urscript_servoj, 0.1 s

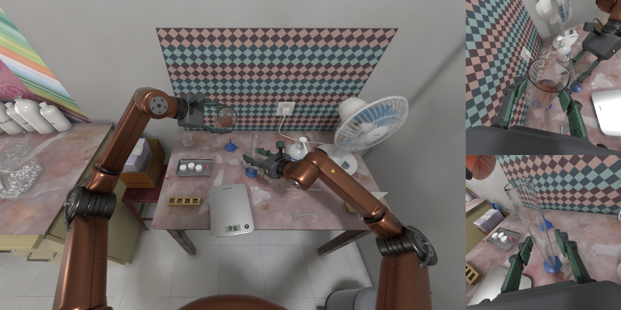R joints 61 57 -30 107 -124 52 20, 764 -85 134, 72 50 -49, 57 -82 0, 56. L joints 84 46 -26 76 -92 72 -68, 791 26 304, 41 -71 -57, -79 3 -61, 68. Torso joints 165. Camera 264 0 750, 63 0 -78, 0 -100 0
servoj([1.0684, 0.9874, -0.5273, 1.8607, -2.1664, 0.9108, 0.3501]) # right
rq_move(151) # right
servoj([1.4696, 0.8069, -0.4507, 1.3342, -1.6009, 1.2597, -1.1954]) # left
rq_move(130) # left
set_torso([0.165])

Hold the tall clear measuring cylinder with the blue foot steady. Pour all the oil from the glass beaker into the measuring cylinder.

servoj([1.0589, 0.9840, -0.5299, 1.8624, -2.1755, 0.9032, 0.3512]) # right
rq_move(148) # left
